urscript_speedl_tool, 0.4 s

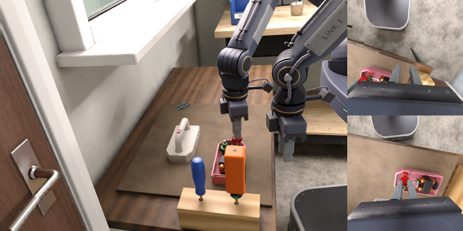R 119 523 743, 0 100 0, 0 0 -100, 13. L 210 491 588, 0 100 0, 0 0 -100, 25. Camera 625, -7 51 86, 99 14 0

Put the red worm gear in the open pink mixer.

speedl(in_tool([0.003, -0.003, 0.018, 0.00, 0.00, 0.00]), a=5) # right
rq_move(255) # right
speedl(in_tool([0.000, 0.000, 0.000, 0.00, 0.00, 0.00]), a=5) # left
rq_move(197) # left
